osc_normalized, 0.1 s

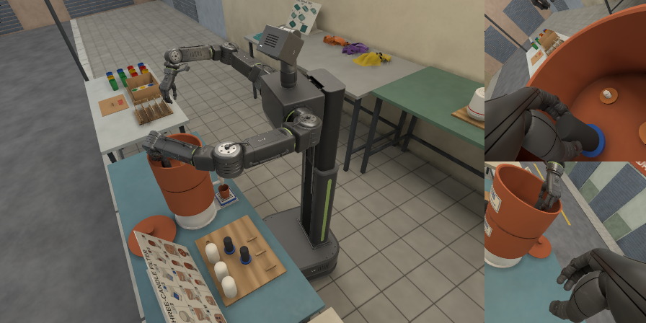R 521 -360 1185, 0 0 -100, 71 71 0, 22, tips 13 22 105, 20 57 105, 5 56 105, -8 34 56, -18 33 50. L 608 -4 1089, 0 2 -100, -19 98 2, 29, tips 13 -19 104, 21 -61 105, 5 -60 105, -8 -34 51, -17 -33 47. Base. Camera 455 965 1858, -13 -74 -66, -96 27 -11

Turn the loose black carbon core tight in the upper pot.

[0.000, 0.000, 0.000, 0.000, 0.000, 0.000, 0.44, 0.000, 0.000, 0.000, 0.000, 0.000, 0.000, 0.000, 0.000, 0.000, 0.000, 0.000, 0.000, 0.000, 0.000, 0.000, 0.000, 0.000, 0.000, 0.000, 0.000, 0.000, 0.61, -0.004, 0.043, 0.006, 0.007, -0.033, 0.007, 0.000, -0.026, 0.007, 0.006, 0.000, 0.004, -0.002, 0.000, 0.007, 0.000, 0.000, 0.000]
